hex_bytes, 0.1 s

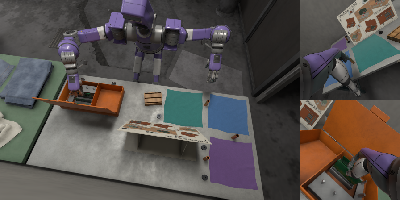R -421 861 496, 3 100 -6, 6 -6 -100, 0, tips 15 41 124, 22 54 125, 2 50 125, -13 48 121. L 367 798 601, 0 100 0, 4 0 100, 96, tips 15 12 123, 21 -106 124, 4 -106 125, -13 -107 122. Base. Camera 955, 1 89 46, 100 -1 0

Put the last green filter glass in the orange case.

7F57F68257FE7D87FDFFF800800800800800800800800800800800800800800800800800800000800800800800800800800800800800800800800800800
